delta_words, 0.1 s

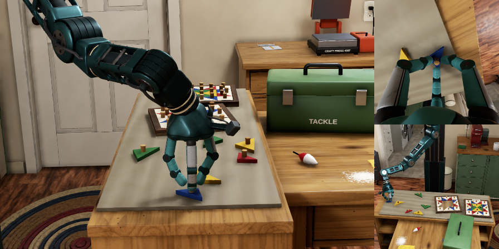R -7 464 1159, -1 100 0, -85 0 -53, 21, tips 0 -18 152, 17 10 152, -16 10 152. Base. Camera 1407, -1 29 96, 100 3 0

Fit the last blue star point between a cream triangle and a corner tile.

R down 7 tipaway 0 close 8t500504500i497498500m503498500 B500500500
